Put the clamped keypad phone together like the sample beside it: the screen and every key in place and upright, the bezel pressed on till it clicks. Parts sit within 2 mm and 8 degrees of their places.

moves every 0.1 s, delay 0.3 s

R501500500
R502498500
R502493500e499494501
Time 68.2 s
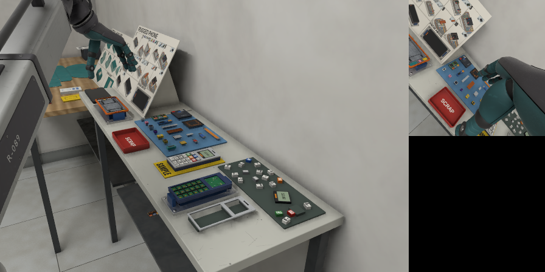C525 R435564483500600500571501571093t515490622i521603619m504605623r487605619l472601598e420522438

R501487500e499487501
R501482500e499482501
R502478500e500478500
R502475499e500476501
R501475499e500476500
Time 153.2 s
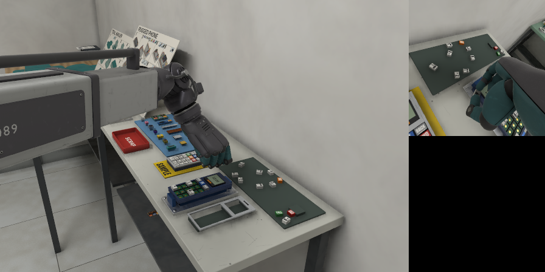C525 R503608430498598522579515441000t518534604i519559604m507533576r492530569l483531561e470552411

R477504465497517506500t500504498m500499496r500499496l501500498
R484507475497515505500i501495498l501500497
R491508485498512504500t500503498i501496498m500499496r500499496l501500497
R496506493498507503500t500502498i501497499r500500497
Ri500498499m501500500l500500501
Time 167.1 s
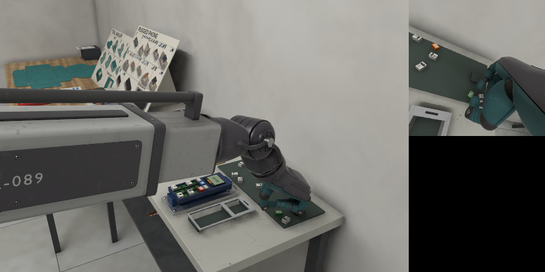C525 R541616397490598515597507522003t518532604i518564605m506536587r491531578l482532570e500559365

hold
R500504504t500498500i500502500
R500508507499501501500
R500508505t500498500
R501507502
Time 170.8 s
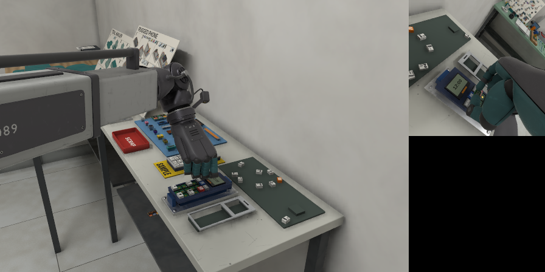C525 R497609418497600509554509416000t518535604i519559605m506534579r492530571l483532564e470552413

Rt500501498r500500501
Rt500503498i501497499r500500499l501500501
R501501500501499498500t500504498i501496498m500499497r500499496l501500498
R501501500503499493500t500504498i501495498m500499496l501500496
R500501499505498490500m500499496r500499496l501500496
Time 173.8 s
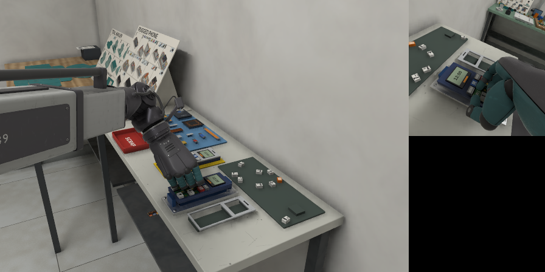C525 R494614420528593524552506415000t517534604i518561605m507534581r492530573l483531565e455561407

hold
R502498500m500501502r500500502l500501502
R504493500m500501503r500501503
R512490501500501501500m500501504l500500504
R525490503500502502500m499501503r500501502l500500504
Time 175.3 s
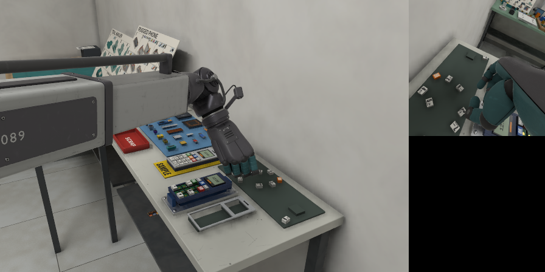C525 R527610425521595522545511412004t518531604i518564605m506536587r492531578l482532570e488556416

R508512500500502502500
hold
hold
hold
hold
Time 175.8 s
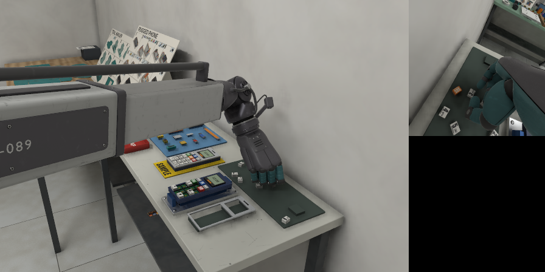C525 R540617427517596522541513410004t518531604i518564605m506536587r492531578l482532570e503561420

R505504501t500498500i500501500
R508507502500501500500
R506508502
R502507501
hold
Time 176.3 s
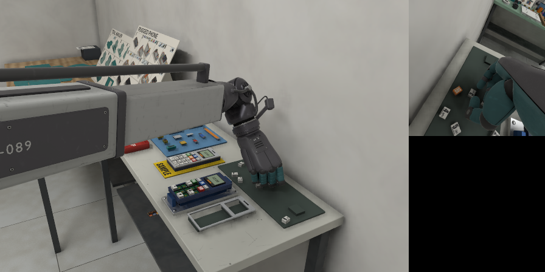C525 R541618427517596522540513410004t518531604i518565605m506536587r492531578l482532570e503562420

hold
hold
Rt500504500i501496499
Rt500505500i501495499
Ri501495499
Ri500497499
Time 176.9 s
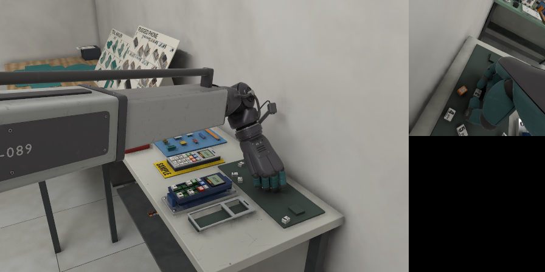C525 R542620428517596522540513409006t518530604i518565605m506536587r492531578l482532570e505564421

Rt500502500
Rt500500498i500496498r500500499
Rt500501498m500499498r500499497l501500499
Rt500502498i501495498m500498496r500499496l501500497
R501499499t500505498i501496498m500498496r500499496l501499497
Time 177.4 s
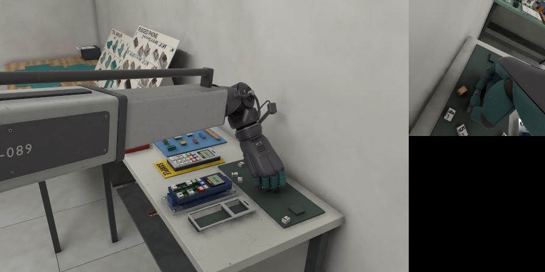C525 R542620428517596522540513409000t518534604i519561604m506536587r492531578l482532570e505564421

R500495499t500505498i501495498m500498496r500499496l501499496
R497487498500500501500t500506497i501494497m500498496r500499496l501499496
R491478496499499503500m500498496r500499496
R480476492499498504500t500504497i501495498m500499496r500499496l501500496
R466481487499498505500i501497499m500499496r500499496l501500497
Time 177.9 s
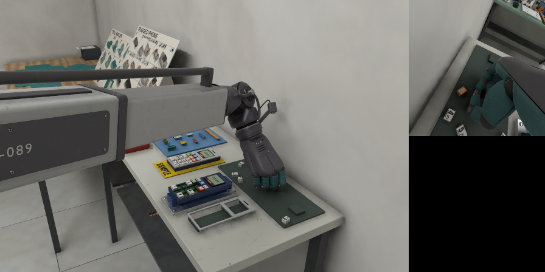C525 R542620428517596522540513409000t518535604i519558603m506534583r492530575l483531567e505563421

R458486484499497505500t500503497r500499496
R455491483499497505500t499502497i500498499m500500498r500500498l501500500
R454496483498498506500t499501498m500501501r499501500l500500502
R454499483498498506500i499498500m500501503r499501502l500501504
R456501484499498505500t500500499m500502504r499501503l500501505
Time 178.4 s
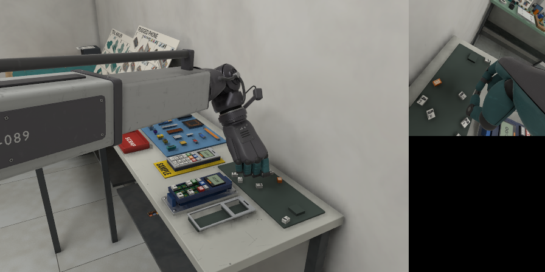C525 R528609422510597521542515411000t518535605i520558604m506532577r492529569l483531561e494553415

R459504485498498506500m500501504r500501503l500501505
R467506488498498506500i500498499m500501504r500501502
R479508492498498506500t500501500i500502500m500501503r500501503l500500503
R490507496499498504500m500501503r500501503l500501502
R497504499i500502500m500501503r500501503l500501502
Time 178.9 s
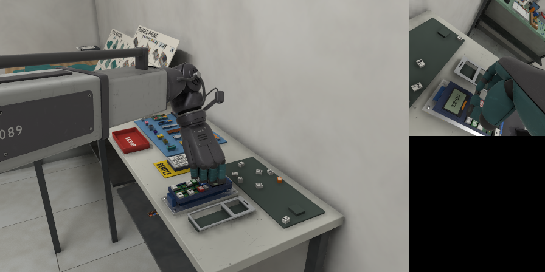C525 R502608413500598518544517412000t518535604i519558605m507534580r491530573l483531565e474551405

Rm500501503l500501502
R501500500500500501500m500501503l500500503
Rl500500503
Rt500497500i499503500l500500502
Rt500494502i499506501
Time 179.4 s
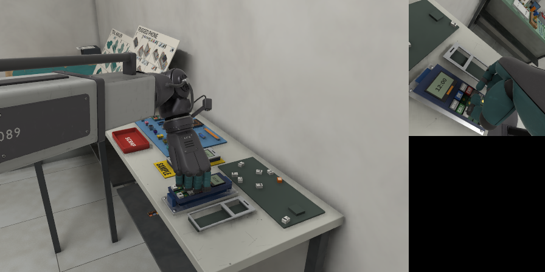C525 R495611411494598517546518413000t518536604i519560604m507535585r492532577l482532568e471552403

hold
Rt500496500
hold
hold
R501501499500500497500
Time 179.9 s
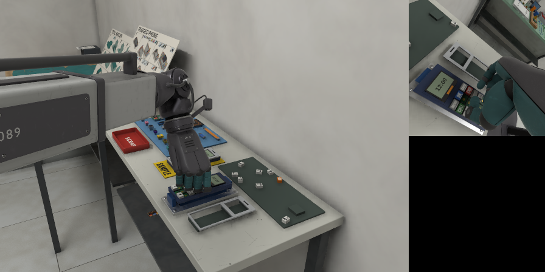C525 R495611411494598517546518413004t518531605i518564605m507536587r492532578l482532570e471552403

R501502499499499491500
R500503500499499487500
R499504500500499486500
R500504500500499489500
R500505500
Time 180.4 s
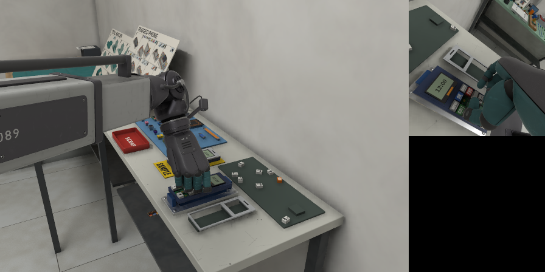C525 R496611410503599516548513413006t518529604i518565605m507536587r492532578l482532570e468554403

R501505499
hold
hold
hold
Rt500504500i500497499
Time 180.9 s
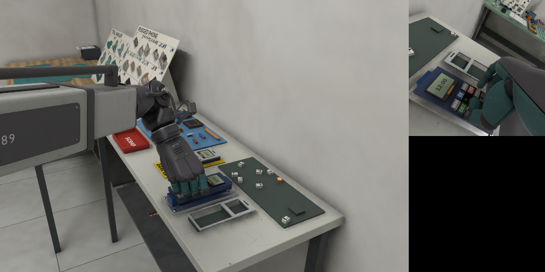C525 R496614410515598516550507414006t518529604i518565605m507536587r492532578l482532570e461558402

Rt500505500i501495499
hold
Rt500503500i501497500
Ri499500500
Rt500500498i500497498
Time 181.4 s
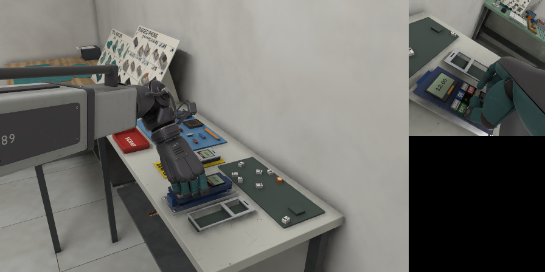C525 R496614410515598516550507414001t518533604i518562604m507536587r492532578l482532570e461558402

Rt501507495i502489494m500499497r500499496l501500498
Rt502514491i504484489m500498496l501499496
Ri503486492m500498496r500499496l502499496
Rt501514493i502488493m500498496r500499496l502499496
R502499500t500512494i502490495m500498496r500499496l502500496
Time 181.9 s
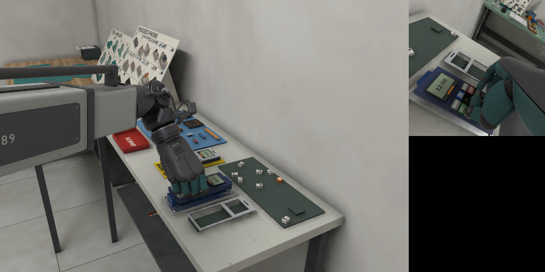C525 R496614410515598516550507414000t518534603i519558603m507535585r492531577l482532569e461558402

R502496500t499509495i501492496m500499496r500499496l501499496
R509491500499498502500t499507495i499495497m500499496r500499496l501499496
R521485500497494507500t500505496i500497499m500499496r500499496l500499496
R533486500494490513500t500503496i500498499m500499496r500499496
R542492501492486517500t500502497i500498500r500499496l500501499
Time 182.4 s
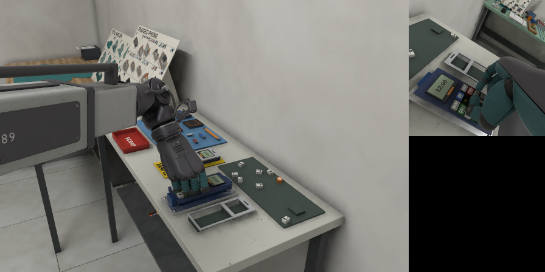C525 R496612410514598516550507414000t518535605i519558603m507533579r492530572l484531562e462557402

R546498502490484519500t499501498i500499500m500501499r500500497l500501502
R547501502488483519500t499500498m500501502r500501500l500501504
R545506502487483519500m500502504r500501503l500501505
R544512503487483518500t500500499i500499500m500502505r499501504l500501506
R537518503486484517500t500501499m500501504
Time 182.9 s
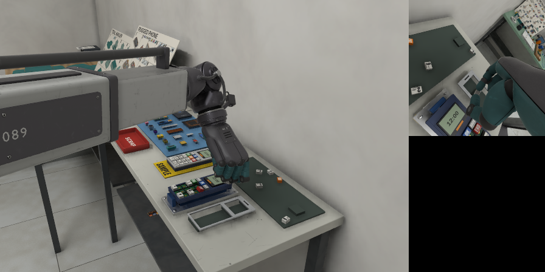C525 R516607411483599501567512427000t518535604i519559604m507532575r492529568l483531559e485550407

R526524502486484516500t501503498i501497498m500500502l500500502
R515522502488486513500m500500499r500500497l501500500
R507515501490490508500t500503498i501496498m500499497r500499496l501500498
R502507502494494505500i500497499
R501504502
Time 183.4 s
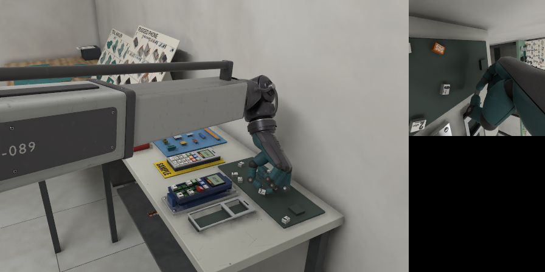C525 R534616411456584467581521446000t518535604i519559604m507534580r491530573l483531564e515560420

R501502502t500502498l501500501
Rt500501498i501498499m500501501r500500499l500500502
Ri500498500m500501502r500500501l500500503
Rm500501503r500501502l500501504
Rt500500499i500499500m500501504r500501502
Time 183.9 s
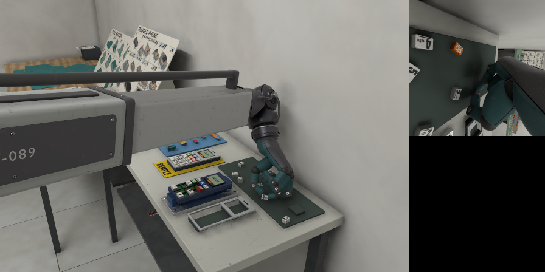C525 R535619412454578457584522451000t518535604i519559604m507533577r492529570l483531562e518566426

Rm500500501r500501500l500500501
Rt500500501i500499499m500500498r500499498l500499498
Rt500499500i500500499
Ri500501500
Ri500502500
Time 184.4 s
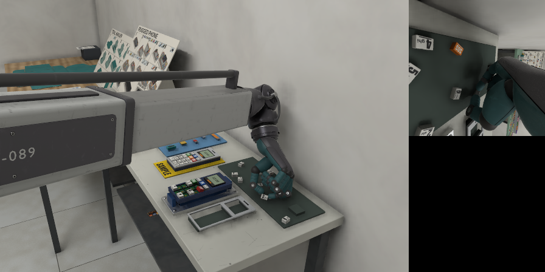C525 R535619412454578457584522450000t518534604i519560605m507534581r492531573l482531565e518566426

Rt500498500
Rt500495501i499506501m500500501r500500501l500501501
Rt500496500m500501503r500501503l500501502
Rl501500504
Rm499501503r499501505l500501506
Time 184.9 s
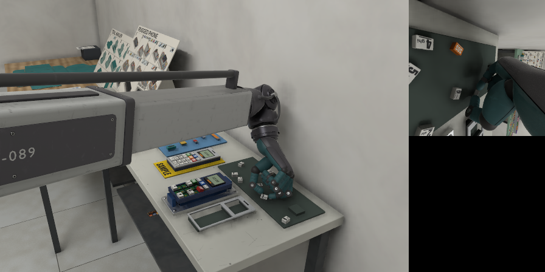C525 R535619412454578457584522450000t518532604i519561604m507534578r492529571l482530563e518566426

R501498499m499501503r500501503l500501502
R501495499m499501503r500501503l500501502
R501491500m500501503l500501502
R500489500l500501503
R499490498m500501502
R498492494m500500502
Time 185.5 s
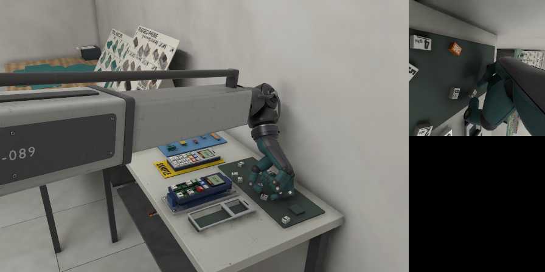C525 R535618412454578457584522450007t518529604i518566605m506535583r492531577l482532567e518565425

R498494494m500500502
hold
hold
hold
R500495499
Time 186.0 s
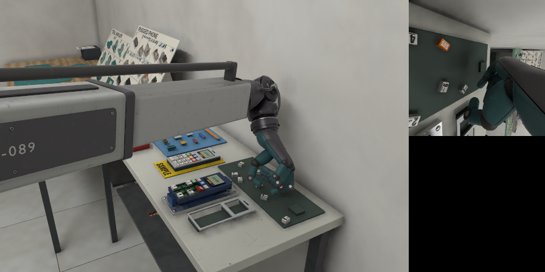C525 R534613410454578457584522450007t518529604i518566605m506536586r492531578l482532570e517561424

R497490499
R488484499504504497500
R478480499508510493500
R468482498511516489500
R460488497514520486500
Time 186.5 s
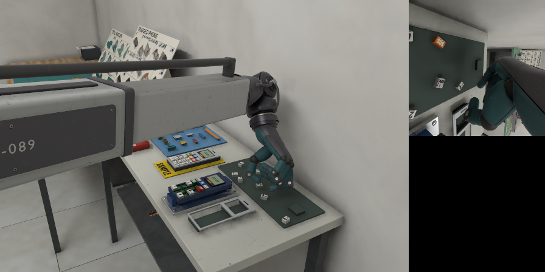C525 R532610410454579458584522450007t518529604i518566605m506536587r492531578l482532570e516559423

R457493497514522484500
R457496498513522483500
R457498499511521483500
R458500499509519485500
R468502499507515488500
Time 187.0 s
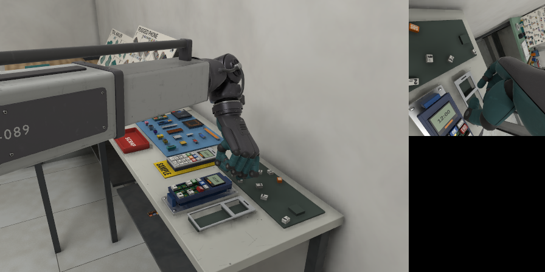C525 R512603410469595493567517428007t518529604i518566605m506536587r492531578l482532570e496548412

R479503500504510492500
R490503500502505496500
R499501500
hold
hold
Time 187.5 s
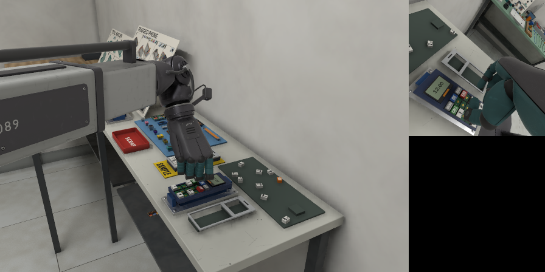C525 R495604410494599512549514414007t518529604i518566605m506536587r492531578l482532570e471547405

Rt500501500
Rt512507503i499506503m499503506r499500501
Rt535523500i497535508m498525528r498506515l499502507
Rt546540490i503558499m496573534r494546539l492520526
Rt537553476i508560488m498598512r493585531l482556530
Rt510554468i510542480m500589485r493596504l477578509
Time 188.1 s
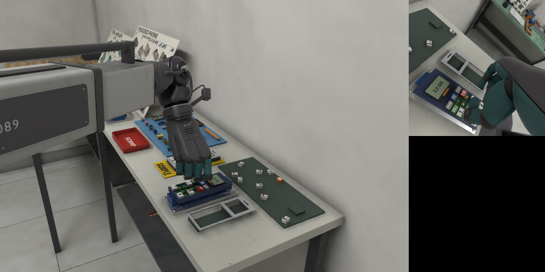C525 R495604411494599512548514414006t520530605i518567606m506536588r492531578l482532570e470548405

Rt490540475i508521485r496567483l485568488
Rt493520484i503505495m501511492r499530482l494533485
Rt495504499i498490510r500509492l500512489
Rt497486509i491462525m499466519r500487509l501497502
Rt488471515i492434526m500419510r503439518l505469515
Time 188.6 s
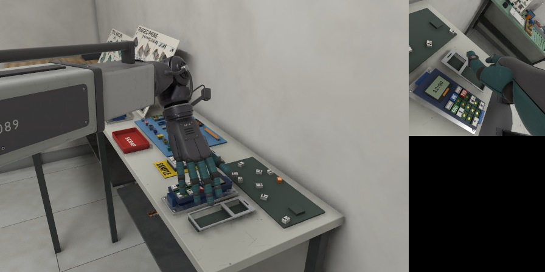C525 R495604410494599512548514414030t565595578i525637596m504644604r483628606l460606594e470547405

Rt476459509i495426514m502404485r506409498l513433508
Rt468457497i500442501m503426469r508415473l518425484
Ri500472496m502467472l513446474
Rt485484494i500490497r502481475l509477475
Rt493493498i500499500m500496493r501495489
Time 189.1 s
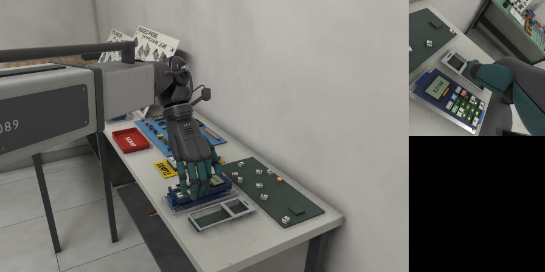C525 R495604411494599512548514414000t548577588i517578623m504571619r487582618l466587601e470548405

R501501500t497498498r500498493l503499495
R501506500i500501501l501500497
R500510500t499499498i500499500
R501509500
R502506500t499500499
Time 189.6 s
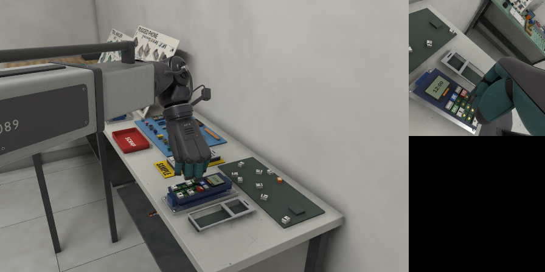C525 R495604411494599512548514414000t523546582i518551620m506537588r491532580l480532572e470548405

R503503500
R504501501
R504501502
R504501502
R504500501
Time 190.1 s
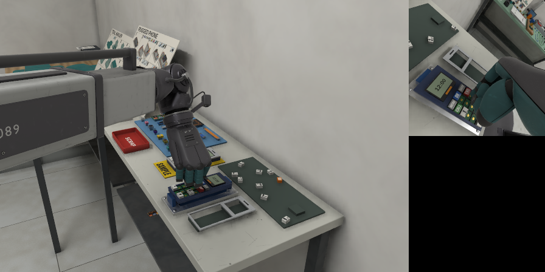C525 R496608411494599512548514414000t522545580i518550619m506536586r491532578l480532570e471551405

R504500501
R503502501
R503502501
R503499501
R503495501
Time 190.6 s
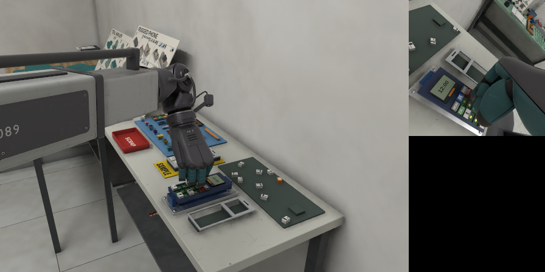C525 R497608412494599512548514414000t522545580i518550619m506536586r491532578l480532570e472551406

R502490500
R500488499
R500492499
hold
hold
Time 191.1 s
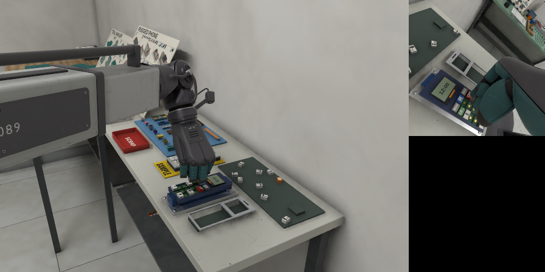C525 R498606412494599512548514414000t522545580i518550619m506536586r491532578l480532570e472549406

hold
R497505498
R493509496
R494510497
R498509498
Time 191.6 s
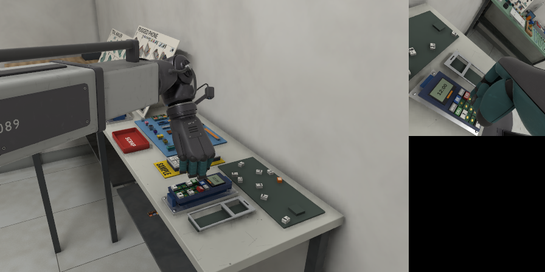C525 R497604412494599512548514414000t522545580i518550619m506536586r491532578l480532570e472547406

R500507499
R501505500
hold
hold
hold
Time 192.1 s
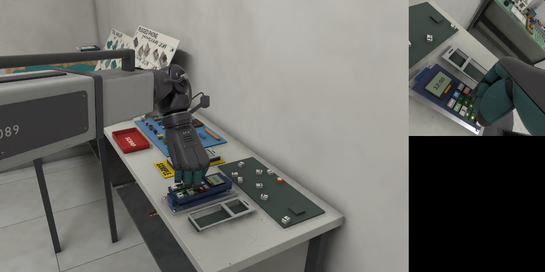C525 R495609410494599512548514414000t522545580i518550619m506536586r491532578l480532570e470551405

R502501499
R502502499
R502502500
R503501501
hold
R502500500
R502500500
